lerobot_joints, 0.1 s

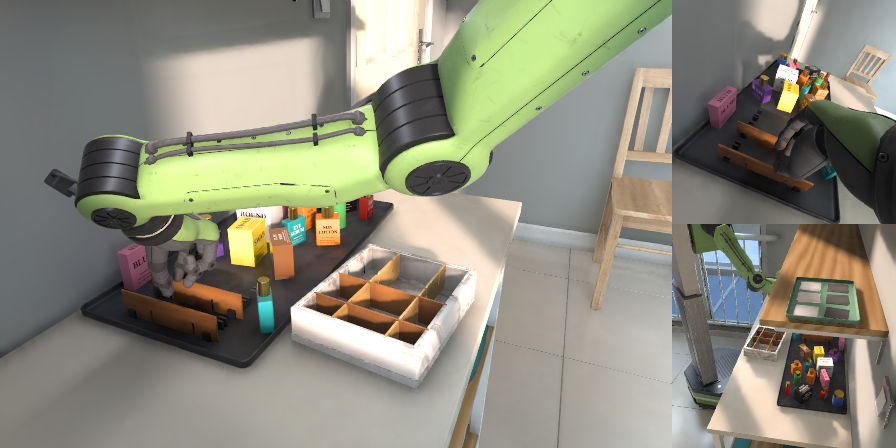R joints 14 42 65 -91 122, 399 -616 858, 18 -19 -96, -67 -74 2, 14, tips 14 33 124, 24 61 125, 6 61 125, -10 40 66. Torso joints 783. Base. Camera 351 -22 1189, -25 -88 -41, -96 28 -1
{"j1.pos": 13.7, "j2.pos": 41.7, "j3.pos": 65.4, "j4.pos": -91.1, "j5.pos": 122.5, "grip.pos": 14, "thumb_x.pos": 14.4, "thumb_y.pos": 32.5, "thumb_z.pos": 124.4, "index_x.pos": 23.8, "index_y.pos": 60.9, "index_z.pos": 125.4, "middle_x.pos": 6.1, "middle_y.pos": 61.2, "middle_z.pos": 125.2, "ring_x.pos": -10.0, "ring_y.pos": 40.1, "ring_z.pos": 65.9, "t1.pos": 783.3, "forward.pos": 0.0, "left.pos": 0.0, "turn_left.pos": 0.0}

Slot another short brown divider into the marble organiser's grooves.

{"j1.pos": 13.5, "j2.pos": 40.6, "j3.pos": 64.9, "j4.pos": -89.5, "j5.pos": 122.6, "grip.pos": 14, "thumb_x.pos": 14.6, "thumb_y.pos": 33.3, "thumb_z.pos": 124.4, "index_x.pos": 23.8, "index_y.pos": 61.4, "index_z.pos": 125.5, "middle_x.pos": 6.0, "middle_y.pos": 60.5, "middle_z.pos": 125.6, "ring_x.pos": -9.9, "ring_y.pos": 40.1, "ring_z.pos": 65.1, "t1.pos": 783.3, "forward.pos": 0.0, "left.pos": 0.0, "turn_left.pos": 0.0}
